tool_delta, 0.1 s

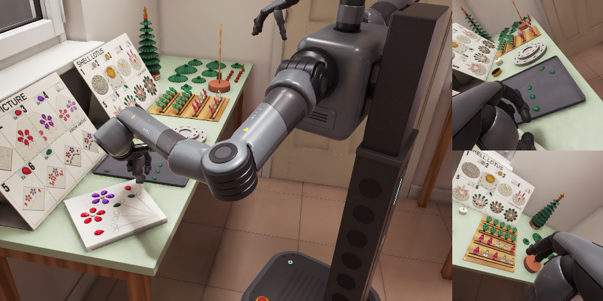R 170 359 1470, 0 100 -1, -83 0 55, 96, tips 17 -13 122, 29 106 123, 6 107 125, -18 107 121. L -215 643 938, 14 99 2, 3 2 -100, 4, tips 17 -32 108, 25 -61 109, 6 -44 75, -13 -40 67. Camera 1455, 1 50 86, 100 -3 0

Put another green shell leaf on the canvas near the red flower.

R500501500t500500500 L523467505497500518502t500502500i500500500m500500500r500500499
